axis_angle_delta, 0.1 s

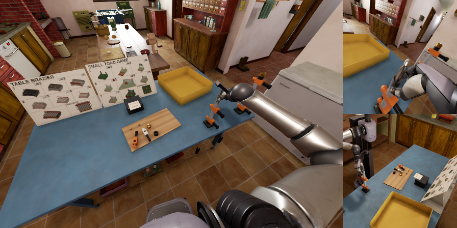R 520 -401 240, 40 25 -88, 53 -85 0, 8, tips 13 25 104, 13 54 105, 6 38 53, -8 35 47. Base. Head -15 49. Camera 126 -23 658, 64 -17 -75, -26 -97 0

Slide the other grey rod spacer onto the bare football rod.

position: -0.1 0.0 0.0; rotation: 0.14 -0.03 0.99 0.5; gripper: 0.9; thumb: 0.0 -0.2 0.0; index: 0.0 0.0 0.0; middle: 0.0 0.0 0.0; ring: 0.0 0.0 0.0
base: 0.0 0.0 0.0
